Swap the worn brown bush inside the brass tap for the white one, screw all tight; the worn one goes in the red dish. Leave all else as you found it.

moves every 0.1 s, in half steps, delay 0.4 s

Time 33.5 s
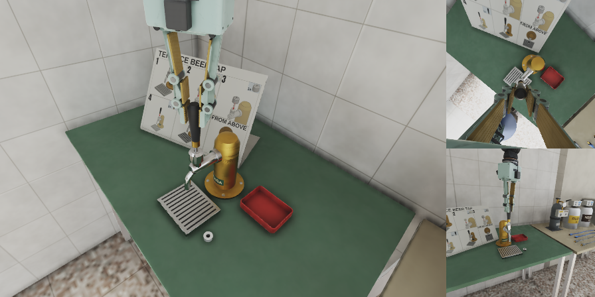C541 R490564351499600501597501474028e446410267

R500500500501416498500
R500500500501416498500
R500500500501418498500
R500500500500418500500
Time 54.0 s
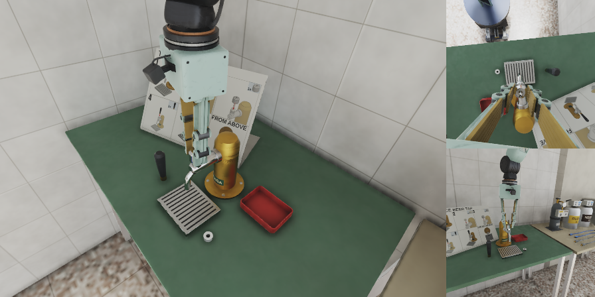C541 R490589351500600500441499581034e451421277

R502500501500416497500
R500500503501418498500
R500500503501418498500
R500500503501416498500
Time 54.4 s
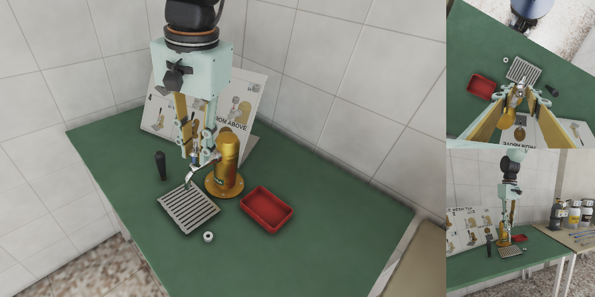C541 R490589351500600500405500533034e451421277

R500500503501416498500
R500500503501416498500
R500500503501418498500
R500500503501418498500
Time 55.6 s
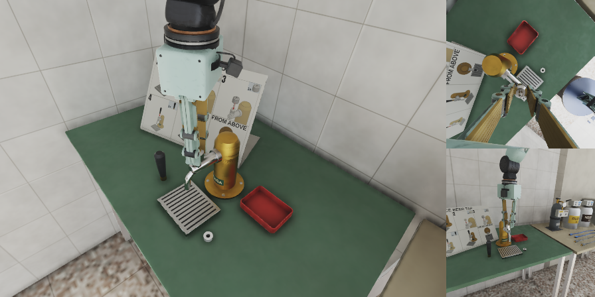C541 R491589351500600500491500400034e451422278

R500500500500416500500
R500500500500422500510
R500500500500452500500
R500500500500488500500
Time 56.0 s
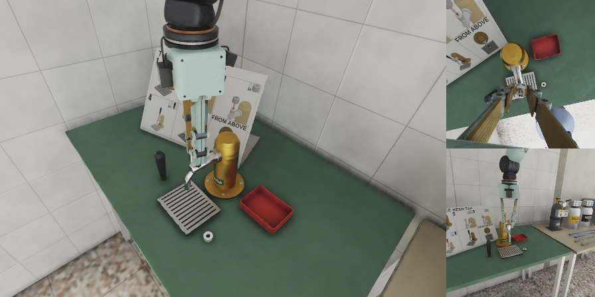C541 R490589351500600500549500413034e451421278

R500500500500534500500
R500500500502568501500
R500500500502584501500
R500500500500584500500
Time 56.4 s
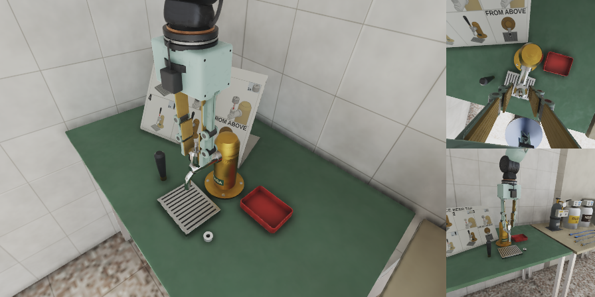C541 R490589351500600500577500436045e451421278

R500500500500584500500
R500500500500584500500
R500500500500582500500
R500500500500582500500
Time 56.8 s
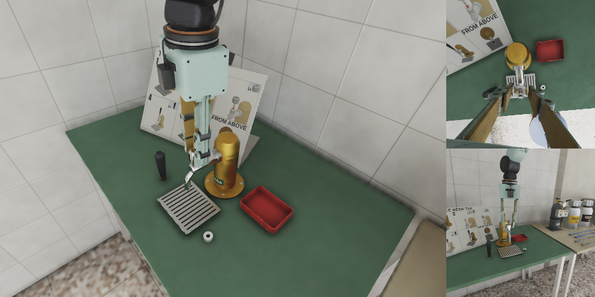C541 R491589351500600500533500406045e451421277

R500500500500582500500
R500498500500584500500
R500500500500584500500
R500500500500582500500
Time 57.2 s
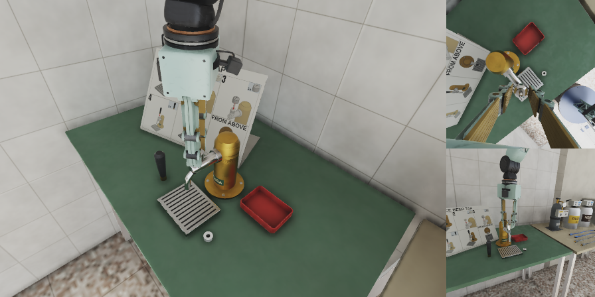C541 R490589352500600500474500403045e451421278

R500500500500582500500
R500500500500582500500
R500500500500584500500
R500500500500584500500
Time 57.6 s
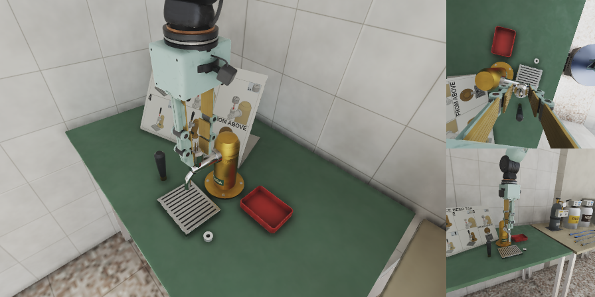C541 R491589351500600500424500435045e451421278

R500500500502582501500
R500500500502582501500
R500500500500582500500
R500500500500582500500
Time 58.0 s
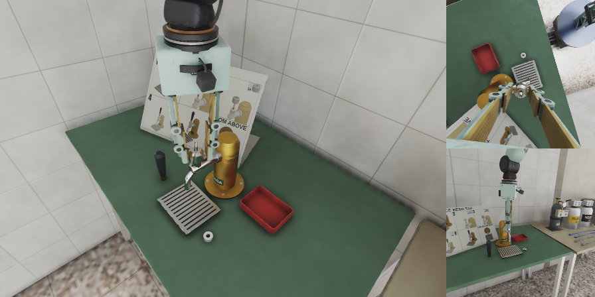C541 R491589351500600500400500491045e451421278

R500500500500584500500
R500500500500584500500
R499500502500582500500
R500500500500582500500
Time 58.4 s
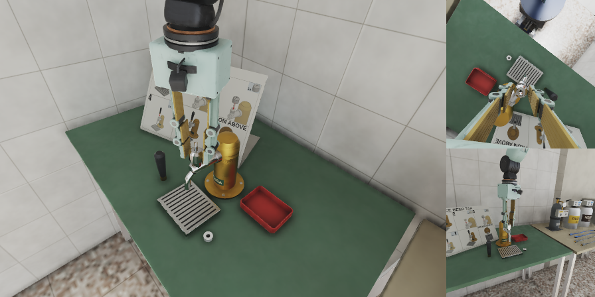C541 R490589352500600500412500548045e451421277

R501500498500582500500
R500500500500584500500
R500500500502584501500
R500500500502582501500
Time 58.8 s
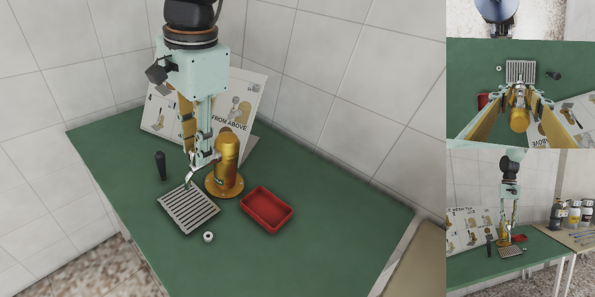C541 R490589351501600500455500589045e451421278

R500500500500582500500
R499500502500584500500
R500500500500584500500
R501500498500582500500
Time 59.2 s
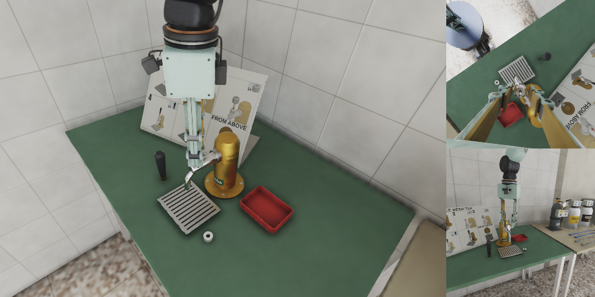C541 R491589351500600501514499599045e451421277

R500500500500582500500
R500500500500582500500
R500500500500584500500
R500500500500584500500
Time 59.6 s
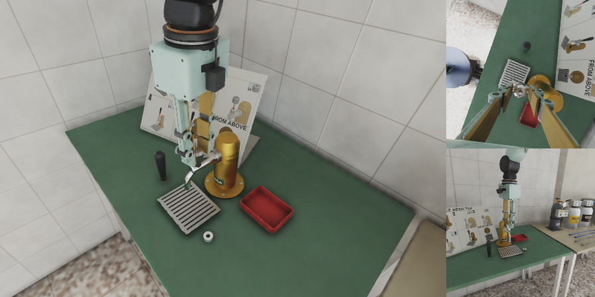C541 R491589351500600500568500574045e451421278

R500500500500582500500
R500500500500582500500
R500500500500576500485
R500500500500546500500
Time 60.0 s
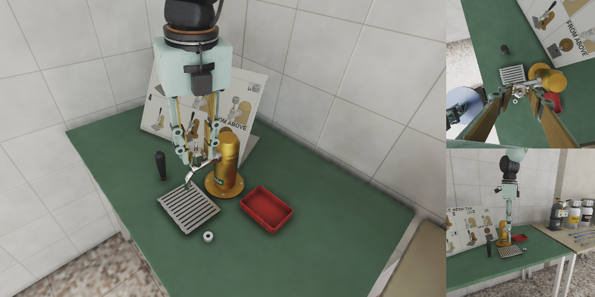C541 R491589351500600500598500522045e451421278

hold
hold
hold
hold
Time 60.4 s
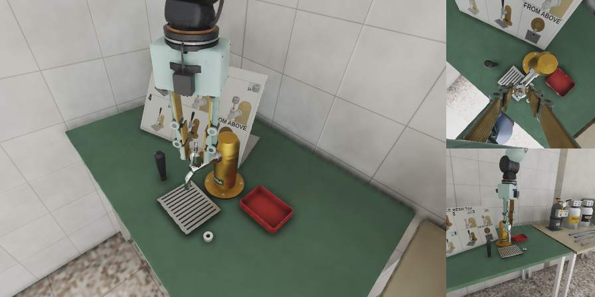C541 R490589351500600500596500473035e451421278

R502500501500466500500
R502500501500434500500
R502500501500416500500
R502500501500416500500
R502500501500416500500
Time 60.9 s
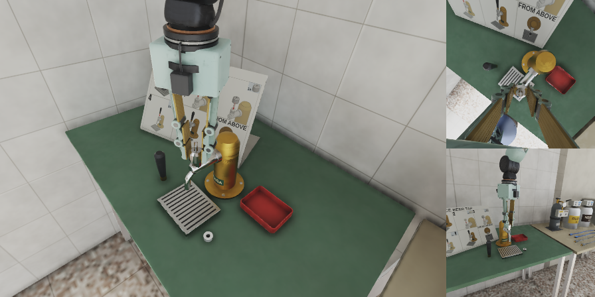C541 R490589351500600500597500474035e451421278

R502500501500416500500
R502500501500416500500
R502500501500416500500
R502500501500416500500
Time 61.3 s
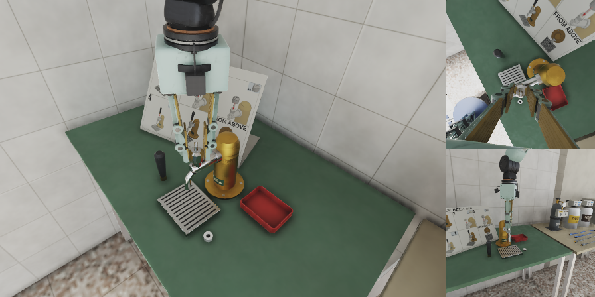C541 R490589351500600500595500532035e451421278

R502500501500414500500
R502500501500414500500
R502500501500416500500
R502500501500416500500
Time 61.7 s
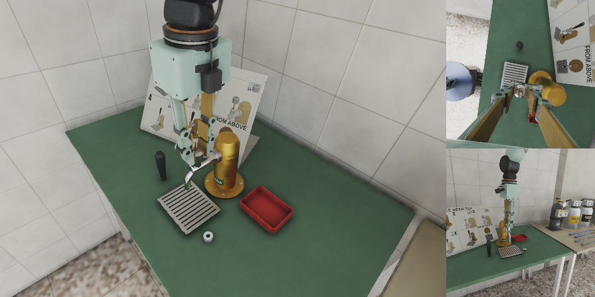C541 R490589351500600500560500580035e451421277

R502500501500416500500
R502500501500416500500
R502500501501416498500
R500500500501416498500
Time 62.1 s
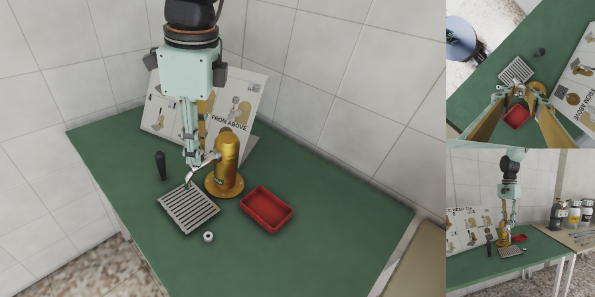C541 R490589351500600500504500600035e451421277

R502500501501416498500
R502500501500416500500
R502500501500416500500
R502500501500416500500
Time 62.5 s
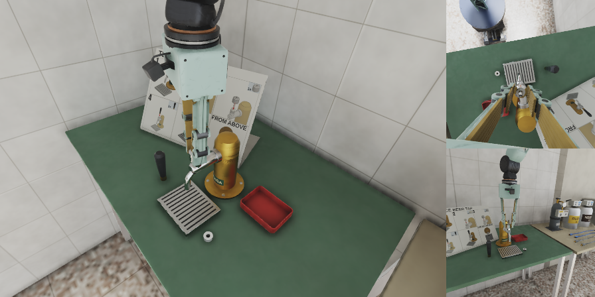C541 R490589351500600500447500585035e451421277

R502500501500416500500
R500500500501416498500
R500500500501416498500
R502500501500416500500
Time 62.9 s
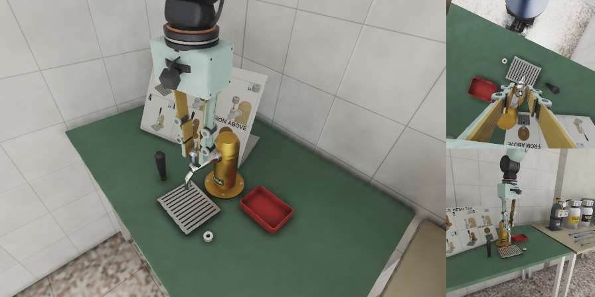C541 R490589351500600500408500539035e451421277

R502500501498416499500
R502500501500416497500
R500500500501416498500
R502500501500418500500
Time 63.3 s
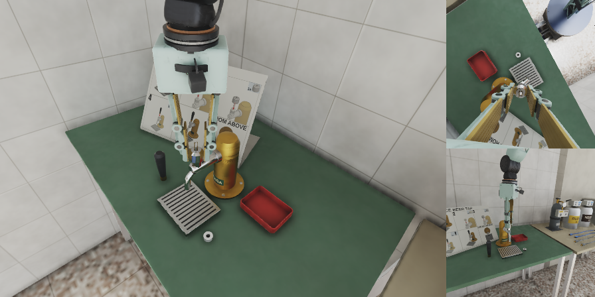C541 R490589351500600501402500480035e451421277

R502500501500418500500
R502500501501416498500
R502500501501416498500
R502500501501416498500
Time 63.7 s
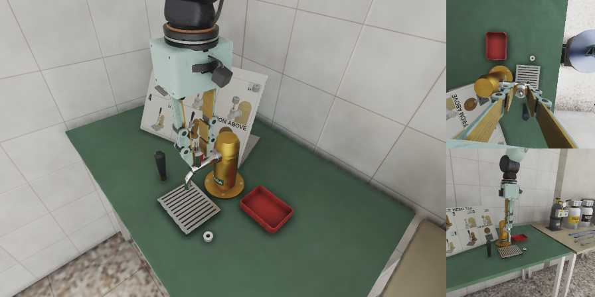C541 R490589351500600500431500428035e451421277

R502500501501418498500
R502500501501418498500
R502500501500416500500
R502500501500416500500
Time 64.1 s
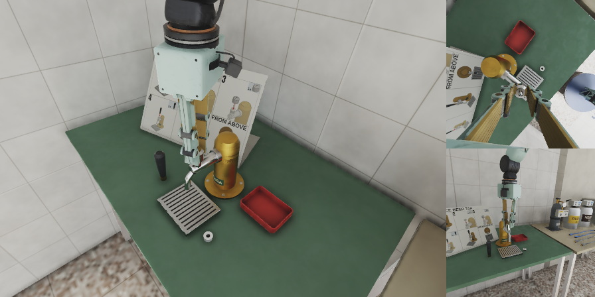C541 R490589351500600500484500401035e451421277

R502500501501416498500
R502500501501422498510
R502500501501450498509
R500500500500488500500
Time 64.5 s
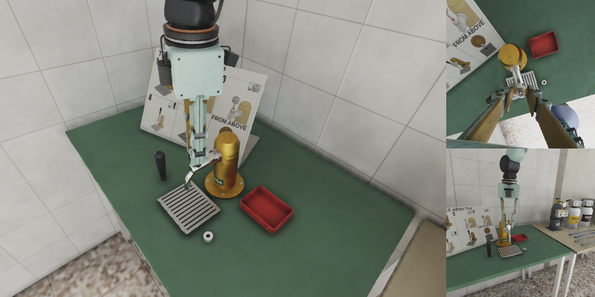C541 R490589351500600500543500410035e451421277

R498500499500534500500
R500500500500568500500
R500500500500584500500
R500500500500586500500
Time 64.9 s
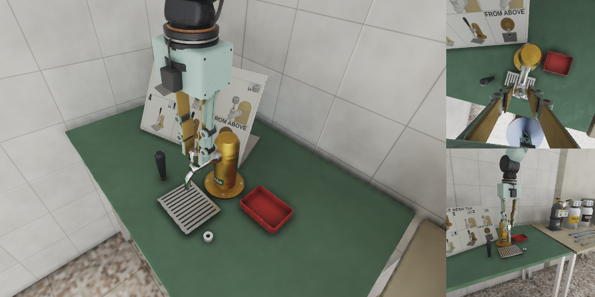C541 R491589352500600500578500437044e451421277

R500500500500584500500
R500500500500582500500
R500500500500582500500
R500500500500584500500
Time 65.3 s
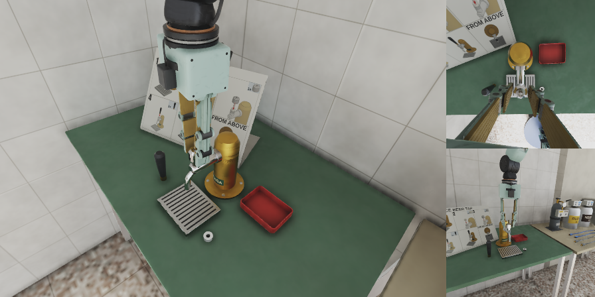C541 R491589351500600500541500409044e451421277

R500500500500584500500
R500500500500582500500
R500500500500582500500
R500500500500584500500
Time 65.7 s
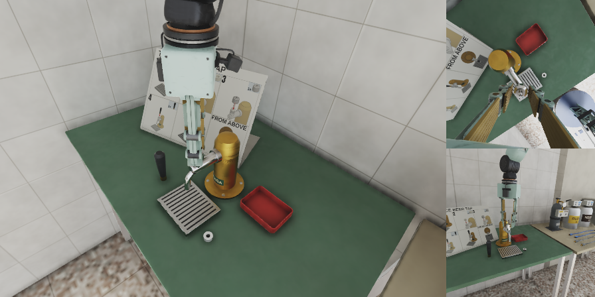C541 R491589351500600500482500402044e451421277

R500500500500584500500
R500500500500582500500
R500500500500582500500
R500500500500582500500
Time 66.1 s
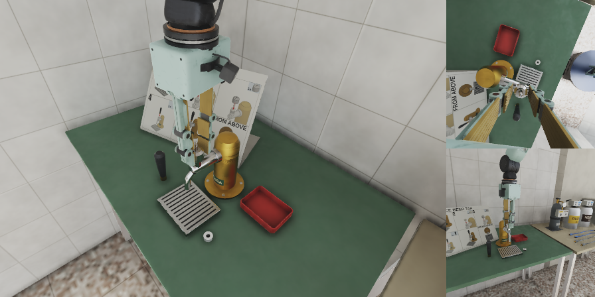C541 R491589351500600500429500430044e451421277

R500500500500584500500
R500500500500584500500
R500500500500582500500
R500500500500582500500
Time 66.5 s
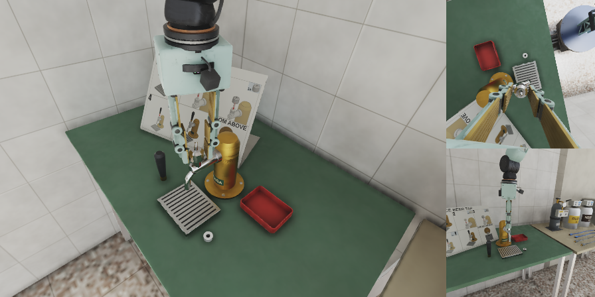C541 R491589351500600500402500482044e451421277

R500500500500582500500
R500500500500584500500
R500500500500584500500
R500500500500582500500
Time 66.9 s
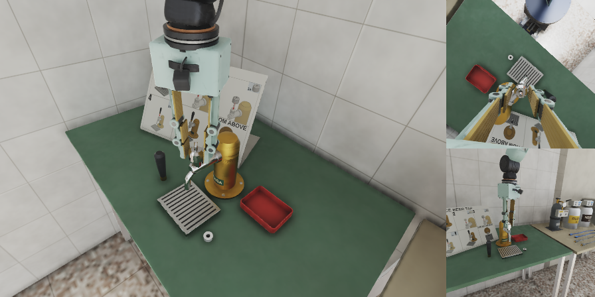C541 R491589351500600500409500541044e451421277

R500500500500582500500
R500500500500582500500
R500500500500582500500
R500500500500584500500
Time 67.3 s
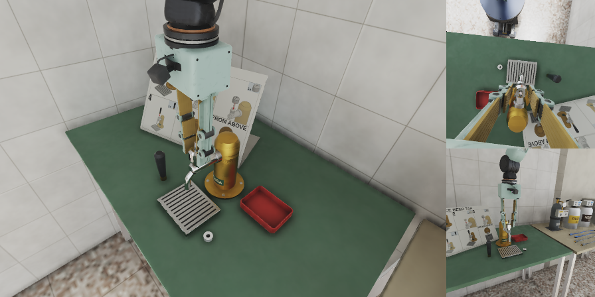C541 R491589351500600500449500586044e451421277

R499500502501584498500
R500500500501582498500
R500498500500582500500
R500500500502584501500
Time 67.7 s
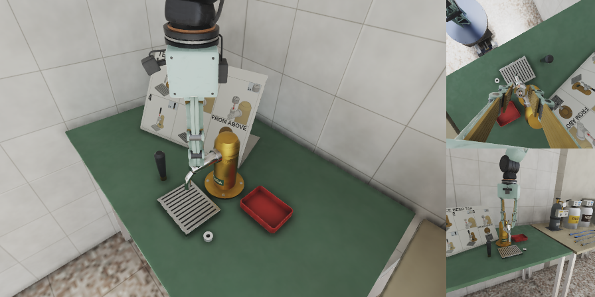C541 R491589351500600500506500600044e451421277

R500502500500584500500
R500500500500582500500
R500498500500582500500
R500500500500582500500
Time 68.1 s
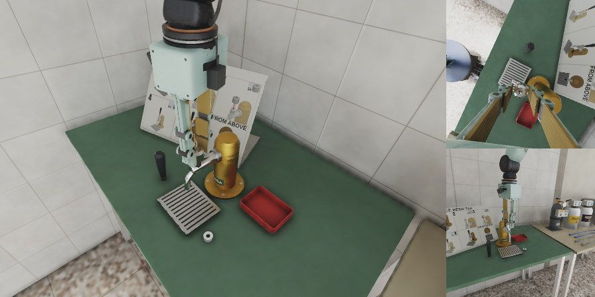C541 R491588351500600500562500579044e451421277

R500500500500582500500
R500500500500582500500
R500500500500576500486
R500500500500546500500
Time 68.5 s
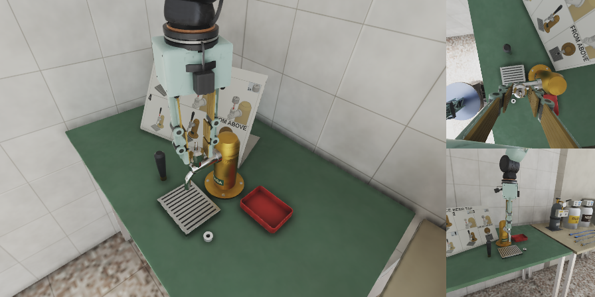C541 R491588351500600500595500530044e451421277

R500500500500516500500
R500500500
hold
R500500500500498500494
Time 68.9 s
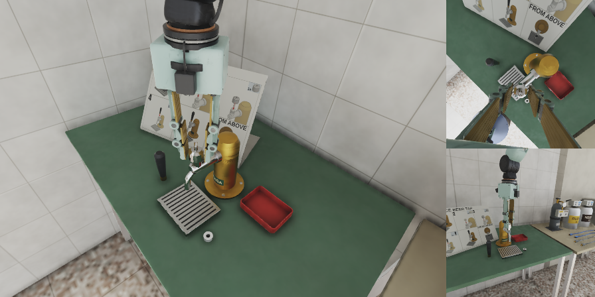C541 R490588351500600500597500475039e451421277

hold
hold
hold
R500500500500468500500
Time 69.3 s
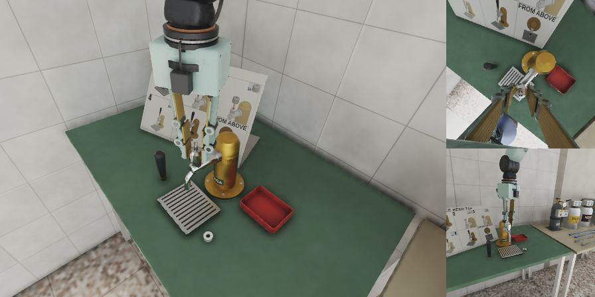C541 R490589351500600500596500473035e451421277

R500500500500434500500
R500500500500416500500
R500500500500416500500
R500500500500418500500
R500500500500418500500
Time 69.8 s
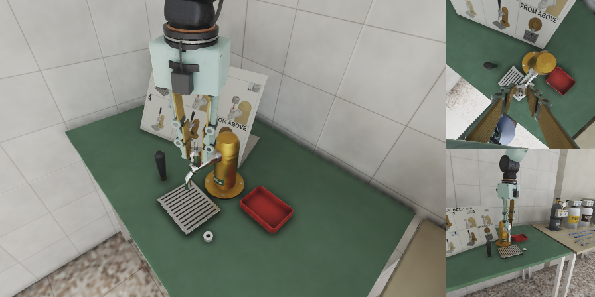C541 R490589351500600500599500488035e451421277

R502500501500416500500
R502500501500416500500
R502500501500416500500
R502500501500418500500
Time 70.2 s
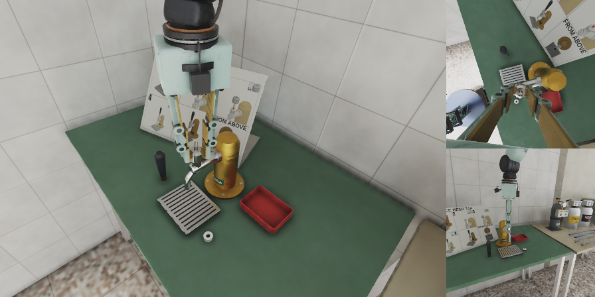C541 R490588351500600500589500546035e451421277

R502500501500418500500
R502500501500416500500
R502500501500416500500
R502500501500418500500
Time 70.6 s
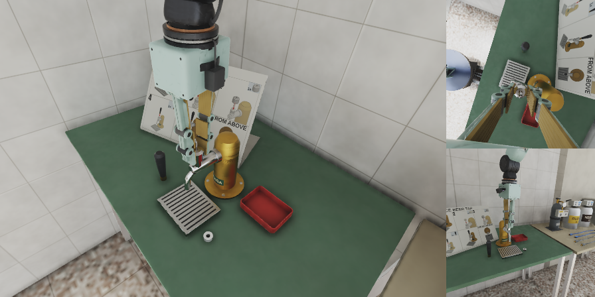C541 R490588351500600500546500589035e451421277

R502500501501418498500
R502500501501416498500
R502500501501416498500
R502500501500416500500
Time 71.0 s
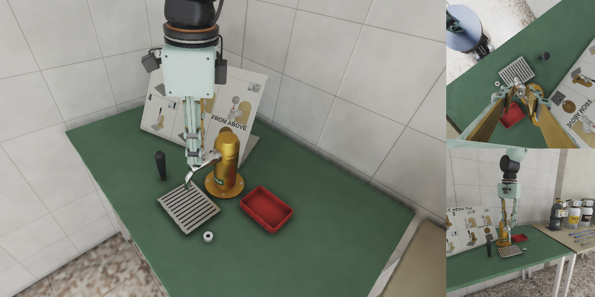C541 R490588351500600500488500599035e451421277

R502500501500418500500
R502500501500418500500
R502500501501418498500
R502500501501416498500
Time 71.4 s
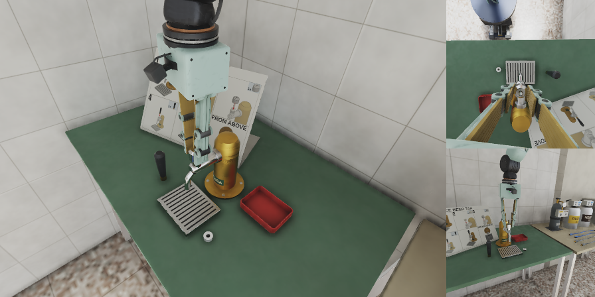C541 R490588351500600500434500575035e451421277

R502500501500416500500
R502500501498416499500
R502500501501418498500
R500500503501418498500
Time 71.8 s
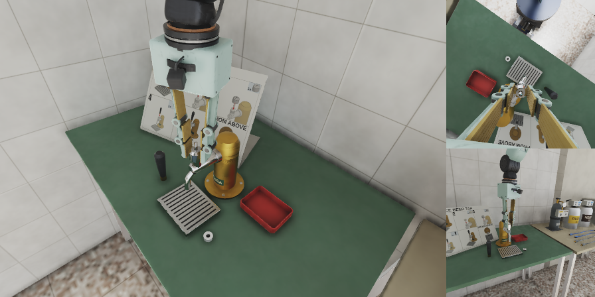C541 R490588351500600500403500525035e451421277

R502500501501418498500
R500500503498416499500
R502500501500416500500
R500500500500416500500
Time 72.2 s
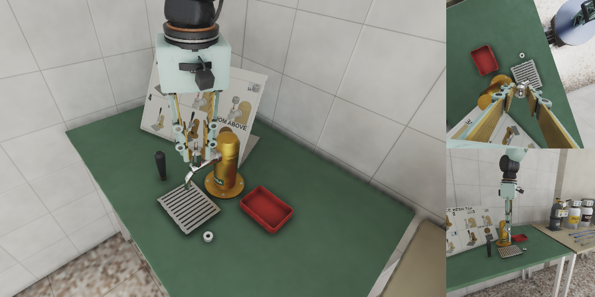C541 R490588351500600500406500465035e451421277

R500500500501416498500
R500500500500418500500
R502500501500418500500
R500500500500416500500
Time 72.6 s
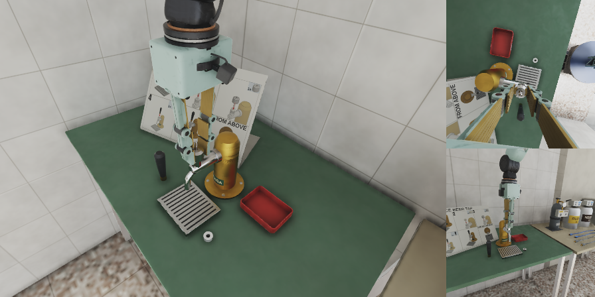C541 R490588351500600500443500418035e451421277

R500500500501416498500
R500500500500418500500
R500500500500418500500
R500500500500416500500
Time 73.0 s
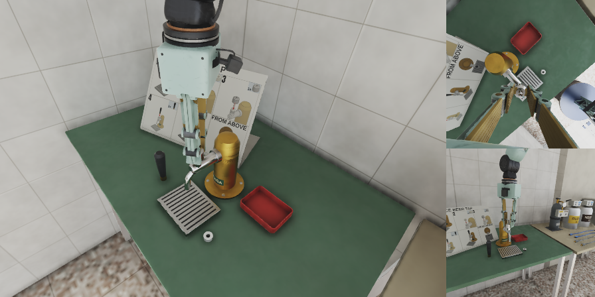C541 R490588351500600500499500400035e451421277

R500500500500422500510
R500500500500450500509
R500500500500488500500
R500500500500534500500
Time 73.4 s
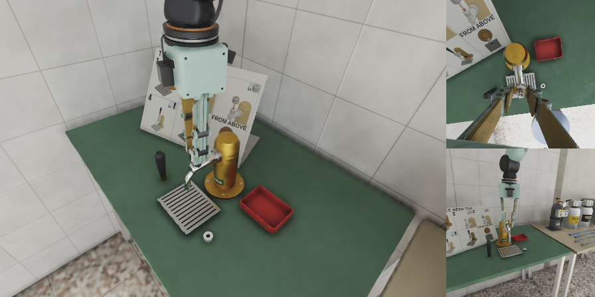C541 R490588351500600500556500417035e451421277

R502500501500568500500
R500500500500584500500
R500500500500586500500
R500500500500586500500
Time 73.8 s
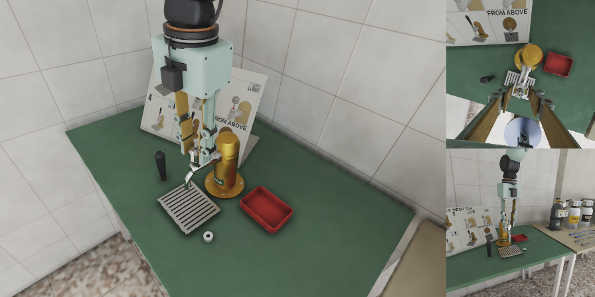C541 R490588351500600500576500435044e451421277

R500500500500584500500
R500500500500584500500
R500500500500584500500
R500500500500584500500
